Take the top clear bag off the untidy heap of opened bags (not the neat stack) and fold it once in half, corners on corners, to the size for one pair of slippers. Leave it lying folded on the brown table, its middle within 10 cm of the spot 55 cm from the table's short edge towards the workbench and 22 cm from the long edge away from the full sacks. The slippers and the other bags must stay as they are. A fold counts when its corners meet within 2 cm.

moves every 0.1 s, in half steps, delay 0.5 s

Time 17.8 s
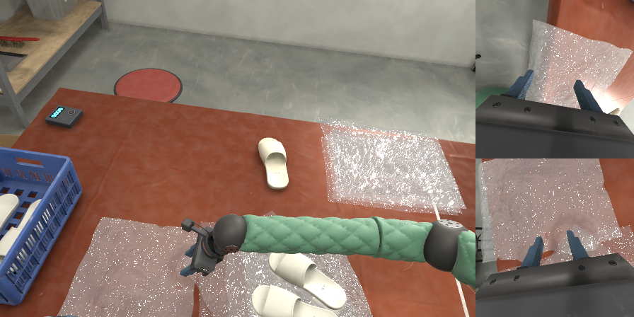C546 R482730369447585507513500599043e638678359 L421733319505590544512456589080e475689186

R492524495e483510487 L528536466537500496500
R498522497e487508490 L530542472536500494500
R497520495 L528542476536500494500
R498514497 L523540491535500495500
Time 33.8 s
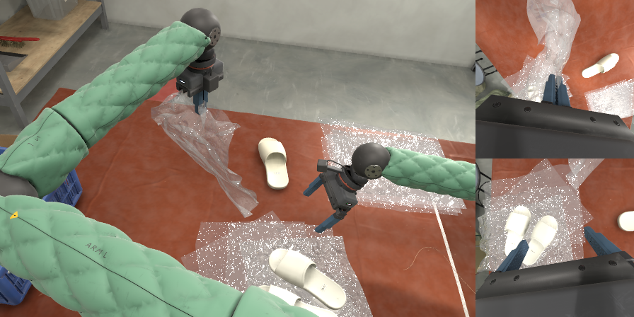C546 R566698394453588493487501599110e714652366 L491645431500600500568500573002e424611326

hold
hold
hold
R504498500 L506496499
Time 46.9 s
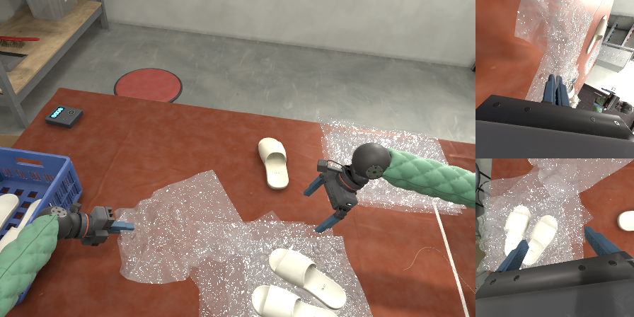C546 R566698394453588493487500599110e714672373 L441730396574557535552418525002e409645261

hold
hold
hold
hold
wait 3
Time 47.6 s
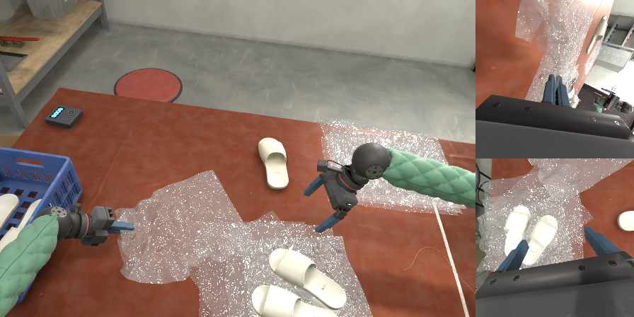C546 R566698394453588493487500599110e714672373 L441730396574557535552418525002e409645261

hold
hold
hold
hold
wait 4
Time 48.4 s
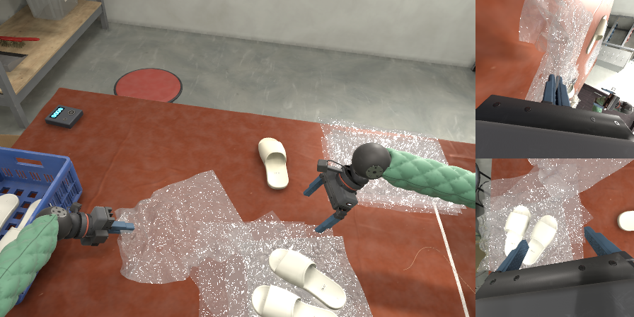C546 R566698394453588493487500599110e714672373 L441730396574557535552418525002e409645261

hold
hold
hold
hold
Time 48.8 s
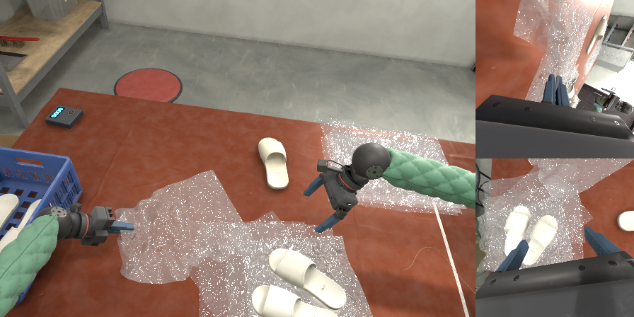C546 R566698394453588493487500599110e714672373 L441730396574557535552418525002e409645261

hold
hold
hold
hold
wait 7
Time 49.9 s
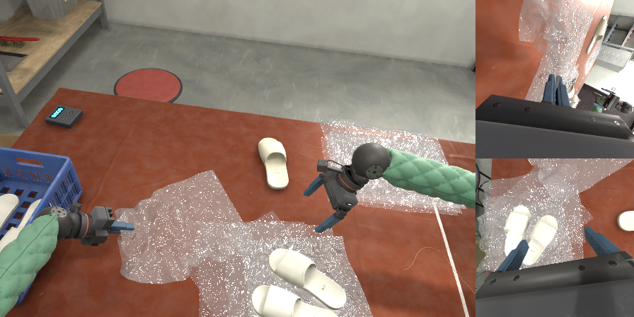C546 R566698394453588493487500599110e714672373 L441730396574557535552418525002e409645261

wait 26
Re493494504
Re497472507
Re502452508
Re502444508
Re500446507
Re495442508
Re499444506
R491498501e486460508
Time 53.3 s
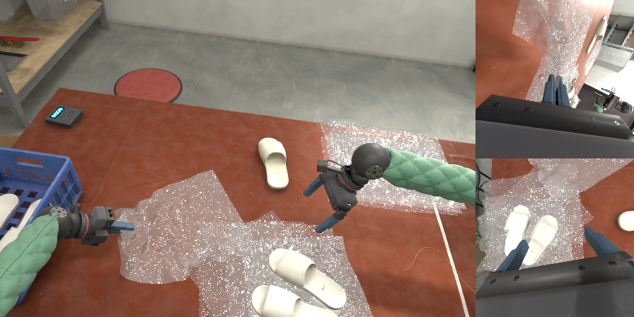C546 R566698394453588493487500599110e714669373 L441730396574557535552418525002e409645261

R454506509500496504500e447492521 Le498504515
R419516517500490507500e417524530
R405522521500490507500e404536531
R409518520500490507500e410534525
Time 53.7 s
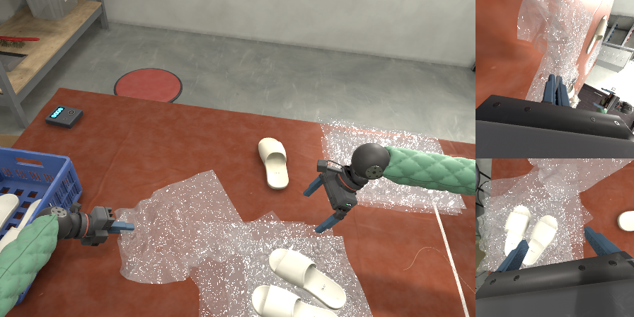C546 R566698394453588493487500599110e716656374 L441730396574557535552418525002e409645261

R408516519498490508500e408536522
R410516518499492510500 L502492496
R406526515499490510500
R407534513499490510500
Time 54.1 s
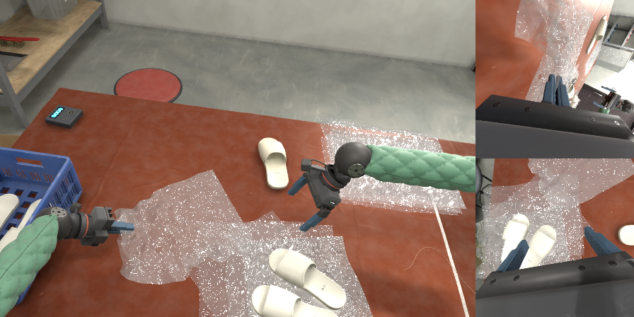C546 R554701397451587491482501598110e707652378 L441730396574558535552418525002e409645261

R406536511499490510500e397550504
R406534511499490510500e397546500
R409532512498490508500e398544495
R415534510498492508500e400546491
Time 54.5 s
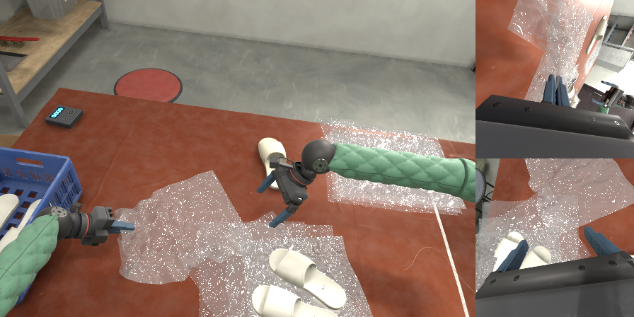C546 R533706401447583485475501597110e689659382 L442729396574558535552418525002e409645261

R423538505498494508500e407548487
R436538499500494507500e418544485
R441536499500494507500e423540482
R439538500500494507500
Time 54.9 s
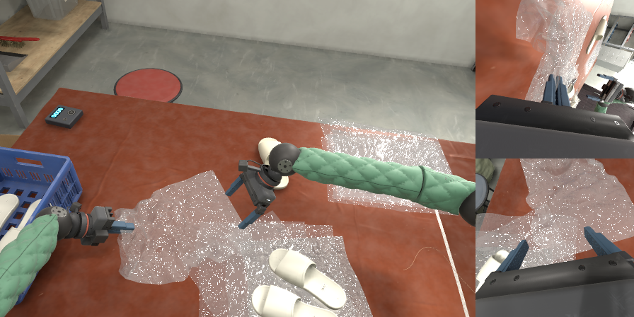C546 R512714404443579479467501594110e669669382 L441730396574558535552418525002e409645261

R441536499499496506500
R441538496499496506500
R456538497500496504500
R466540498499498503500
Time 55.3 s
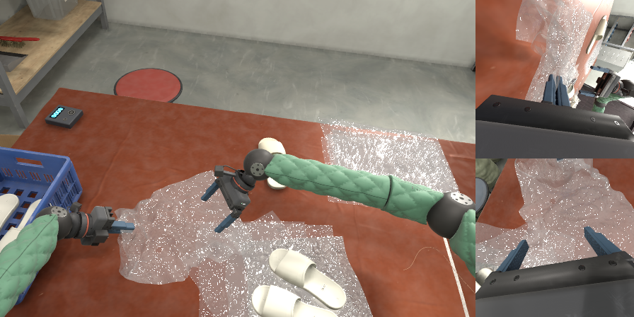C546 R495723405440576474461501592110e651677380 L442729396574558535552418525002e409645261

R468538498e441522477
R472540496501500502500e444520478
R481538495e454522479
R490538495e462522481
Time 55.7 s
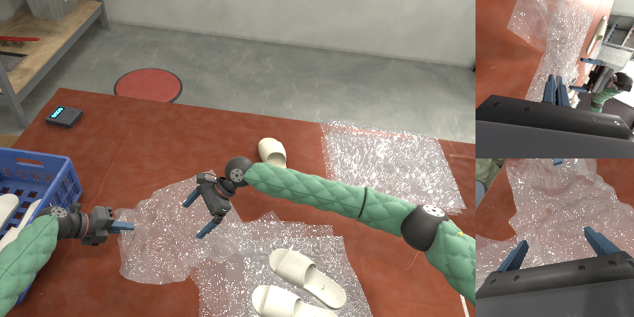C546 R482733405438573470457501590110e636685375 L441730396574557535552418525002e409645261

R494530494500500500500
R498518497
hold
R502504496 L498490497498500501500
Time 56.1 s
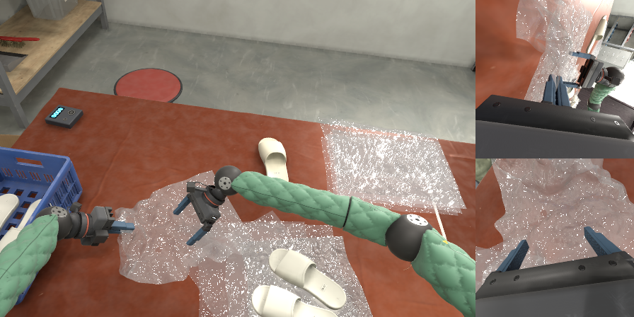C546 R475742405438572469456500590110e626690371 L442729396574557535552418525002e409645261

L488472496497498507500
L482458494495498510500
L487458494495500510500
L492466498495500510500
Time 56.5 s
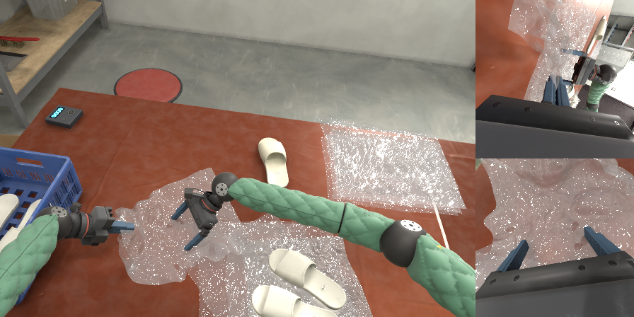C546 R474748404437572469456500590110e623694369 L442729396574557535552418525002e409645261

L497476499496500509500
L499484498499500506500
L499490498
hold
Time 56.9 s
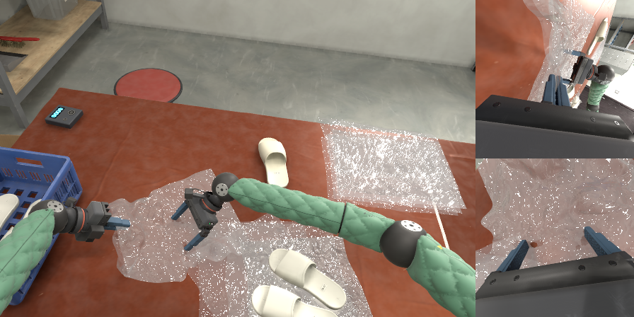C546 R474748404437572469456500590110e624694369 L439724395570562534556422528002e409644258

hold
hold
hold
L501494497
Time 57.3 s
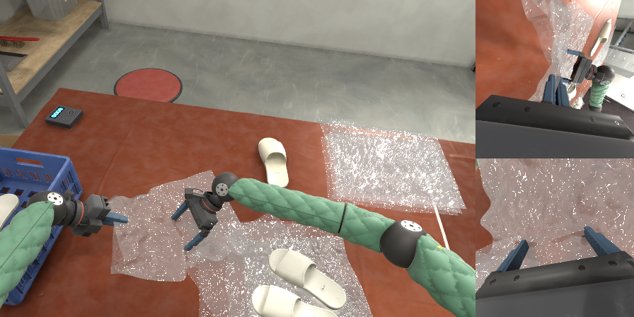C546 R474748404437572469456500590110e623694369 L438720395567567533560426530002e409643257

hold
hold
hold
hold
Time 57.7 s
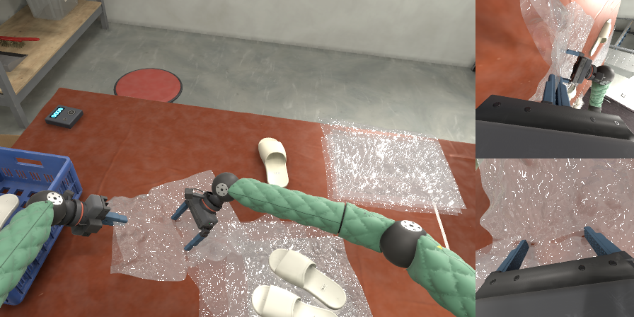C546 R474748404437572469456500590110e623694369 L438720395567567533560425529002e409643257

hold
hold
hold
hold
hold
